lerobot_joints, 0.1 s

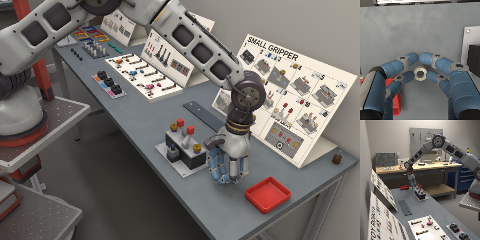R joints -11 51 79 -8 58 -131, 900 91 48, -10 -15 -98, -84 55 0, 0, tips 18 -10 144, 18 6 142, -18 18 146, -18 -18 146. Torso joints 439. Camera 1029 -471 619, -34 75 -56, 91 41 0
{"j1.pos": -11.0, "j2.pos": 50.8, "j3.pos": 79.0, "j4.pos": -8.5, "j5.pos": 57.7, "j6.pos": -130.9, "grip.pos": 0, "thumb_x.pos": 18.2, "thumb_y.pos": -10.2, "thumb_z.pos": 143.7, "index_x.pos": 18.4, "index_y.pos": 6.2, "index_z.pos": 142.1, "middle_x.pos": -18.4, "middle_y.pos": 17.9, "middle_z.pos": 146.2, "ring_x.pos": -18.4, "ring_y.pos": -17.5, "ring_z.pos": 146.0, "t1.pos": 439.3}

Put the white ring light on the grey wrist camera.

{"j1.pos": -11.0, "j2.pos": 49.4, "j3.pos": 78.8, "j4.pos": -8.3, "j5.pos": 59.3, "j6.pos": -131.1, "grip.pos": 0, "thumb_x.pos": 18.2, "thumb_y.pos": -10.0, "thumb_z.pos": 143.6, "index_x.pos": 18.4, "index_y.pos": 5.7, "index_z.pos": 141.9, "middle_x.pos": -18.4, "middle_y.pos": 6.0, "middle_z.pos": 141.9, "ring_x.pos": -18.4, "ring_y.pos": -5.7, "ring_z.pos": 141.8, "t1.pos": 439.3}
